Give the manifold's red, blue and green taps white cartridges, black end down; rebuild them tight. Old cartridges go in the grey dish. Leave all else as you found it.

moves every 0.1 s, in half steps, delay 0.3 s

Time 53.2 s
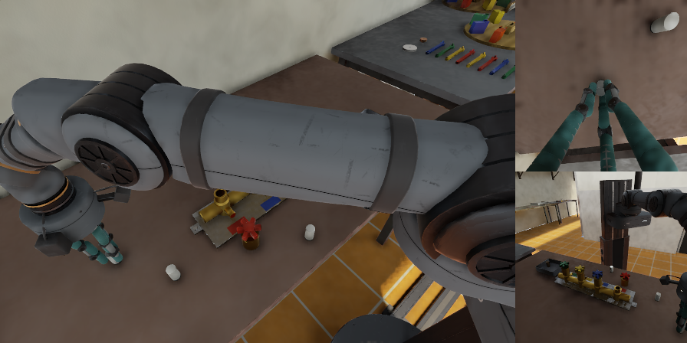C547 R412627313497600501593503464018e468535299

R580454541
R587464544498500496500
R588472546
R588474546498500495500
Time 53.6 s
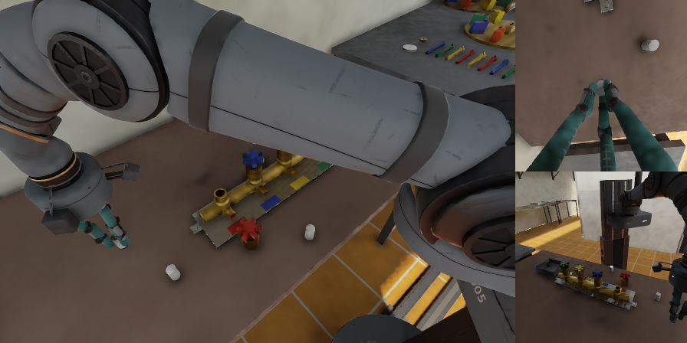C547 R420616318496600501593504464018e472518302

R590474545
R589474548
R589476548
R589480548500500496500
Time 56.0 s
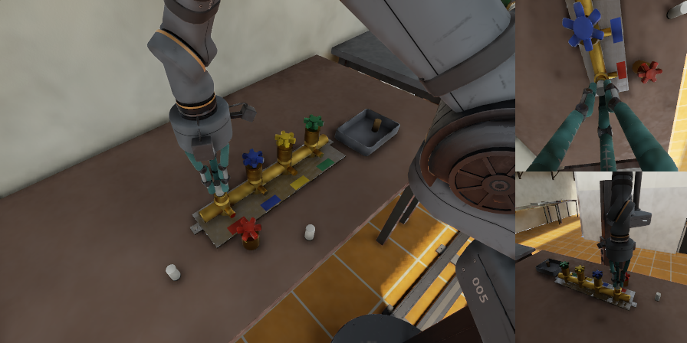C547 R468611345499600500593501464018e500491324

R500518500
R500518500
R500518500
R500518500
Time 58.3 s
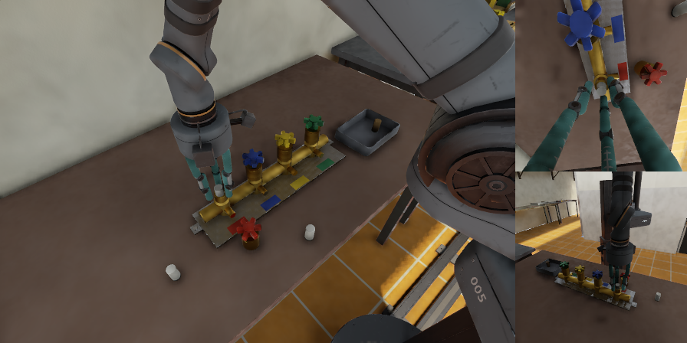C547 R468614345500600500593500464040e498494325

hold
R502488499
R502470499
R510458489
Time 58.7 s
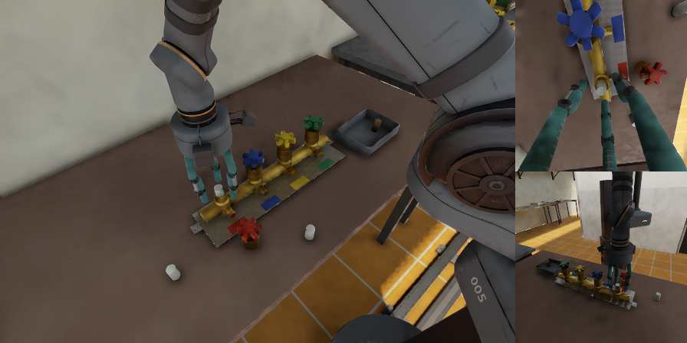C547 R468614345500600500593500464058e498494325

R523454472
R539464450
R551482433
R557502427
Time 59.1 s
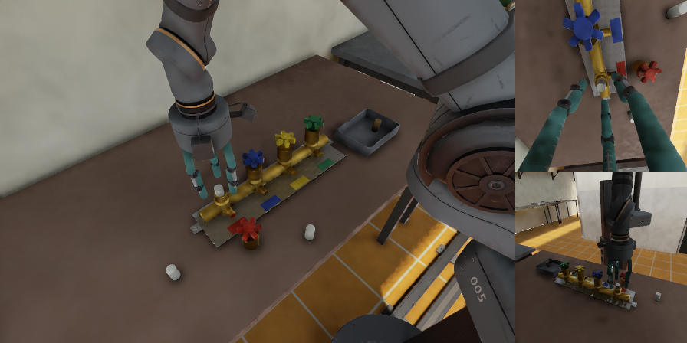C547 R469609344500600500593500464058e501490323

R555514427
R541522445
R523526468
R511522486
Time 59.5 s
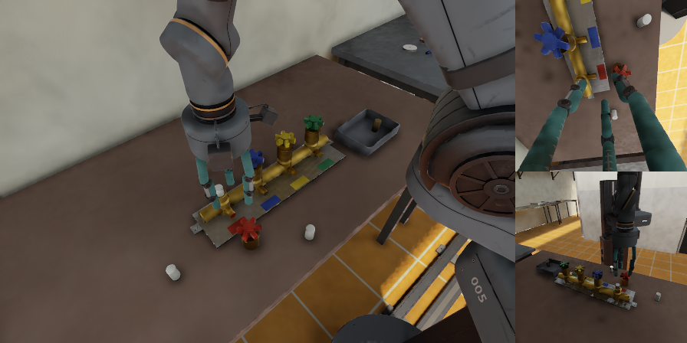C547 R479604331499600501593501464058e507481315

R503512497
hold
hold
R500504500
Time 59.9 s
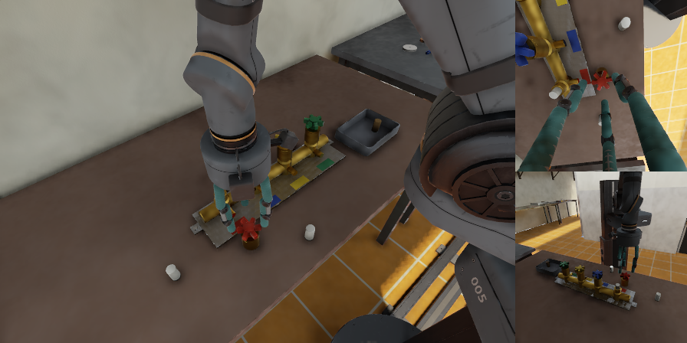C547 R485609323500600500593501463058e505481313

R500522500
R500546500
R500566500500502500500
R499574498
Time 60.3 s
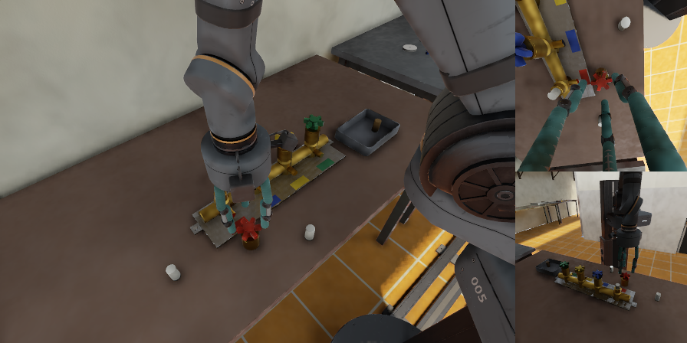C547 R485610323500600500593500464058e505481313

R499560498
R500538500500502500500
R501518502
hold
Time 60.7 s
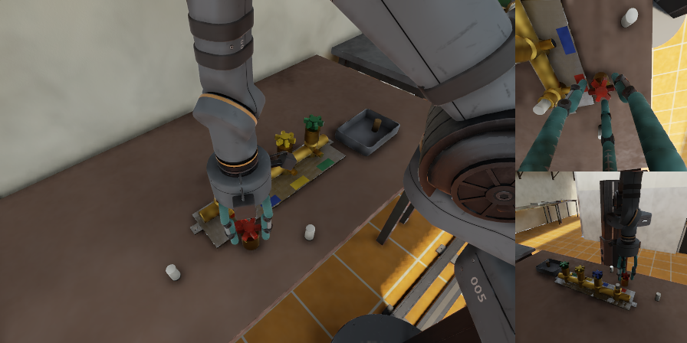C547 R485623323500600500593500463058e496491318

hold
hold
R500500500500500500460
R500500500500500500460
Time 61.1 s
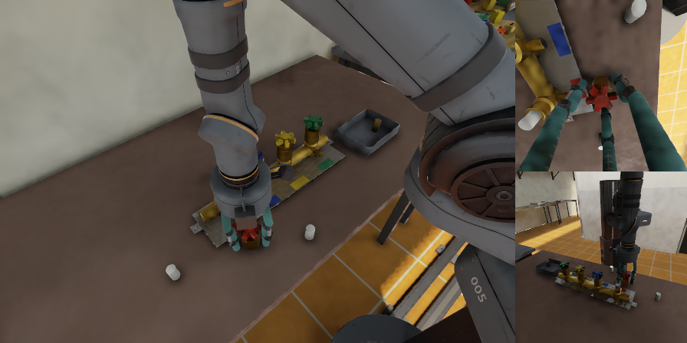C547 R485628323500600500592500462058e492496320

R500500500500500500460
R500500500500500500460
R500500500500500500460
R500500500500500500460
hold
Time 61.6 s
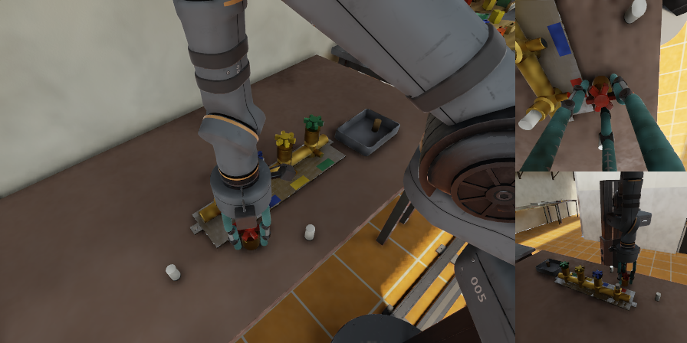C547 R485628323500600500592500462046e492496319

hold
R500486500500498500500
R498464501500494500500
R493436510500486500500
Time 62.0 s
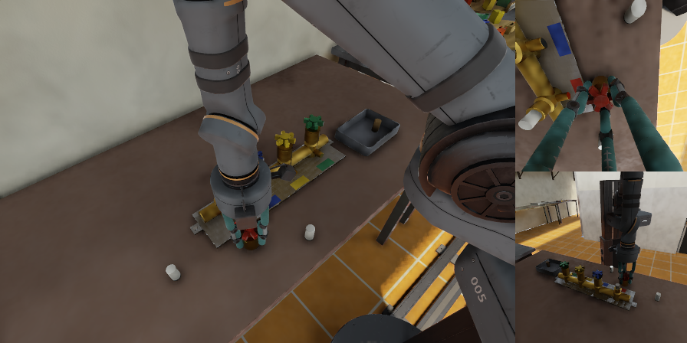C547 R485628323500600500592500462039e492496319

R484414523500476500500
R470410540500468500500
R456422559500466500500
R447440572500466500500
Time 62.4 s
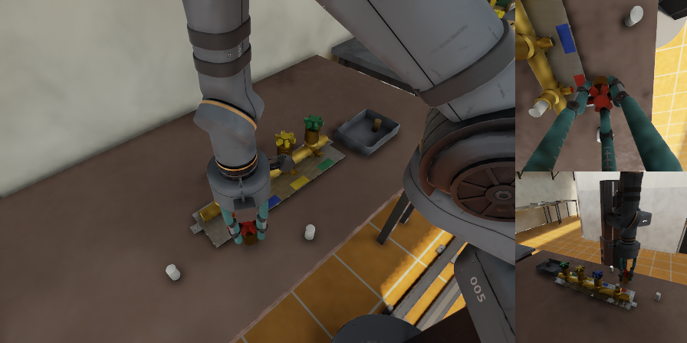C547 R484621324500600500594500467039e497490317

R440456577500468500500
R450480564501474502500
R468506542503482501500
R485516520503490501500
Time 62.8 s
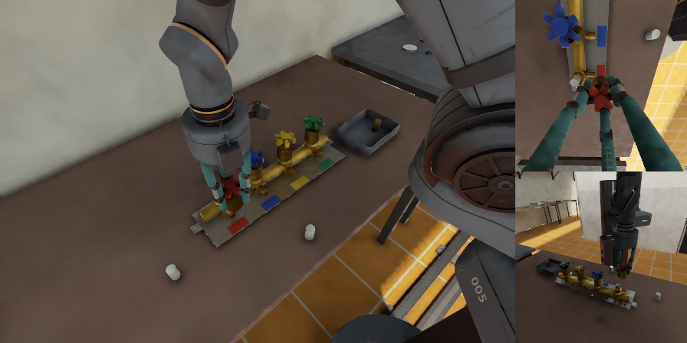C547 R476604335500600499600500491039e506483318

R496508506501496502500
R500502500
hold
hold
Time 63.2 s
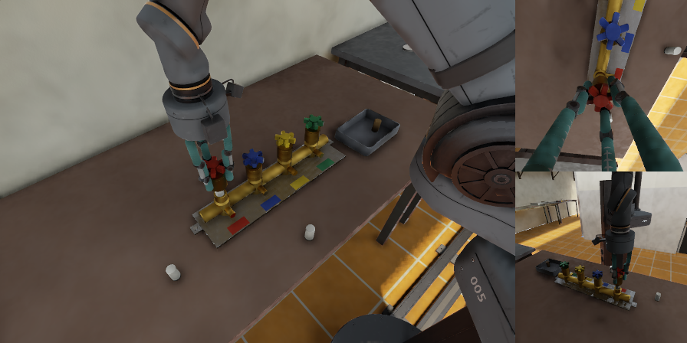C547 R468603345501600500600500506039e503487323

R498508501496500495500
R497518503490500491500
R496524506487500490500
R496526506490500491500
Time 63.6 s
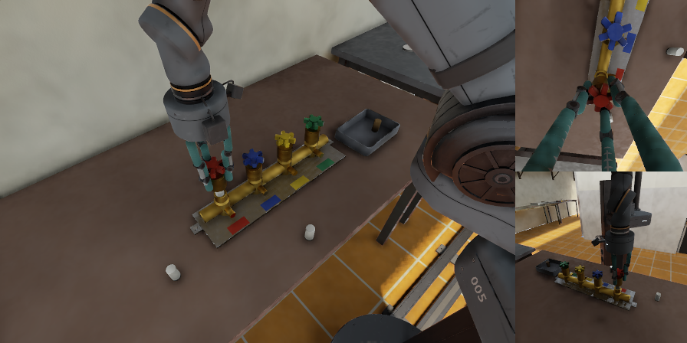C547 R468603345500600500600500506039e504488323

R499522503494500496500
R499514498
R503506497500500500500
R503502497
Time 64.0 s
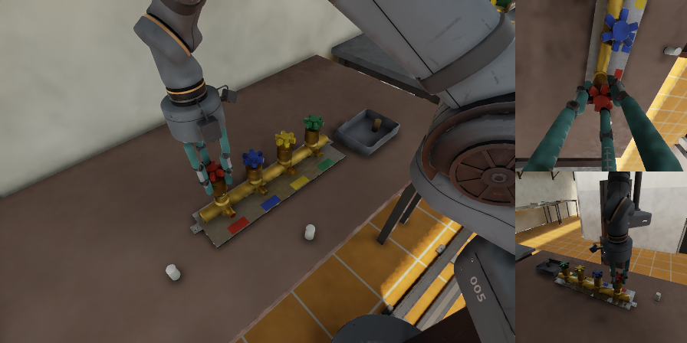C547 R467608346507599491600494507039e499495328

R503502497
R503504497503500501500
R503504497506500504500
R503504497510500507500
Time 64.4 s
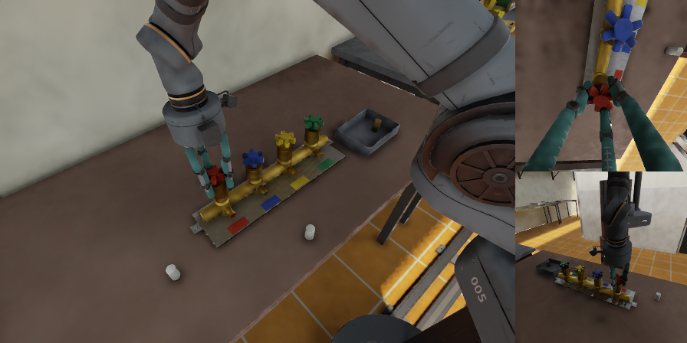C547 R468611345507599491600493507039e498497328

R501504497510500509500
R501502497508500508500
R500502500503500503500
hold
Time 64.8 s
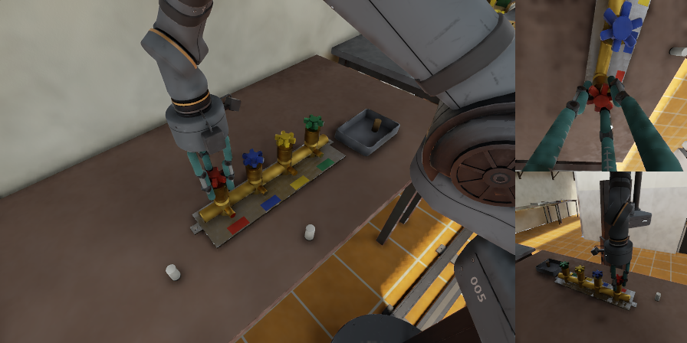C547 R468612345503600496600497506039e499494327

hold
R500502500502522499500
R500502500502548499500
R499502498502576499500
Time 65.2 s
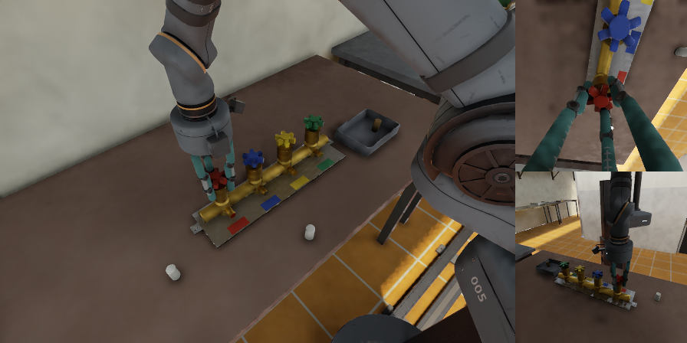C547 R468612345500600499600500506039e500492326

R499502498502598499500
R500502500502606499500
R500502500502608499500
R500500500502608499500
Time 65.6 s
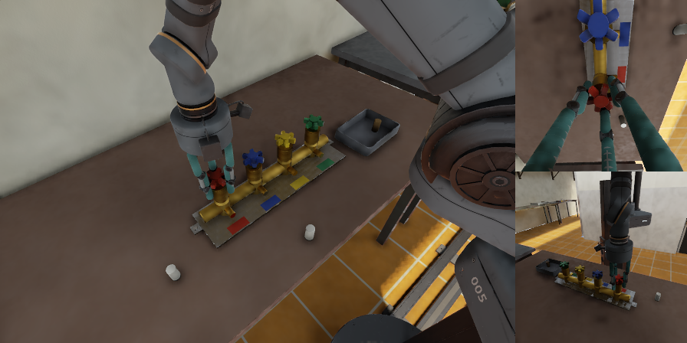C547 R468612345500600499596500473039e500492325

R500500500501608497500
R500500500501608497500
R500500500501608497500
R500500500499610498500
